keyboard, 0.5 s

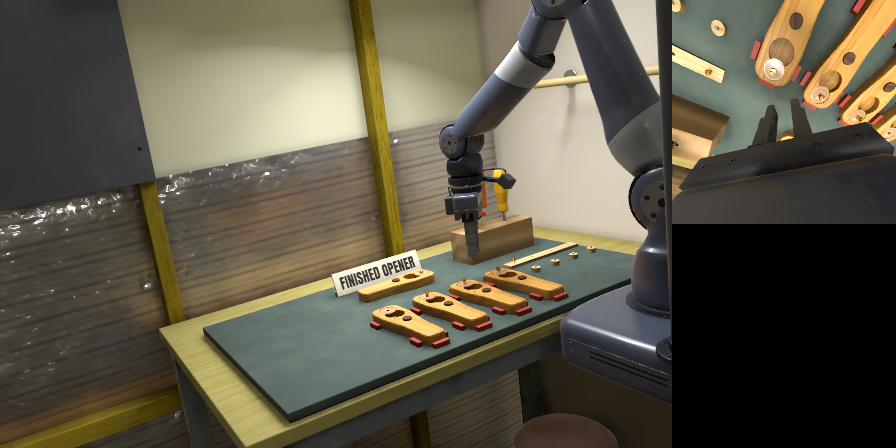R 231 344 1207, -1 100 0, -30 0 -95, 22. Base. Camera 437, -3 20 98, 99 15 0

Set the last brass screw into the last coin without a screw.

> d88 f9 w69
